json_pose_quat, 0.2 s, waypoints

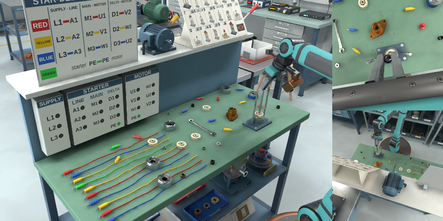R 496 -77 207, 42 3 -91, 7 -100 0, 16. Base. Camera -304 1097 811, 70 -53 -48, -60 -80 2
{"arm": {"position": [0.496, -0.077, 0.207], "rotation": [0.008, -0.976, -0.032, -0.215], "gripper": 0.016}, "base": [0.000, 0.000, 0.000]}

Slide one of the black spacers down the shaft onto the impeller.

{"arm": {"position": [0.497, -0.077, 0.178], "rotation": [0.007, -0.976, -0.032, -0.216], "gripper": 0.011}}
